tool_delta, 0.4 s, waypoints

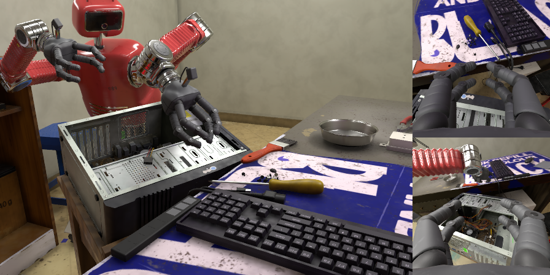R -325 151 1024, 80 37 -48, -56 15 -82, 70, tips 18 -43 146, 18 43 147, -18 43 147, -18 -43 147. L -6 278 805, 53 67 -52, -73 4 -68, 18, tips 18 17 147, 18 -17 146, -18 -17 146, -18 17 146. Camera 1104, -1 33 94, 100 2 0

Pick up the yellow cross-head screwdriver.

R500500500500500500501t500499501i500500500m500500500r500500500 L569528580503532493499i500500500m500500500r500500500
